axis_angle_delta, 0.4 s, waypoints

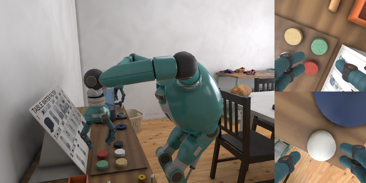R 393 -276 64, 0 0 -100, 53 -85 0, 63, tips 0 -41 146, 12 39 147, -12 39 147. L 538 450 110, -1 0 -100, 95 30 -1, 49, tips 0 33 145, 12 -32 146, -12 -32 147. Base. Camera 515 1054 438, -19 -95 -23, -98 20 -2

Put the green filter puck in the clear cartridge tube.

right position: 0.0 0.0 0.0; gripper: 6.3; thumb: 0.0 0.0 0.0; index: 0.0 0.0 0.0; middle: 0.0 0.0 0.0
left position: -0.2 0.4 -6.2; rotation: 0.04 -0.01 1.00 8.0; gripper: 4.9; thumb: 0.0 0.0 0.0; index: 0.0 0.1 0.0; middle: 0.0 0.0 0.0
base: 0.0 0.0 0.0
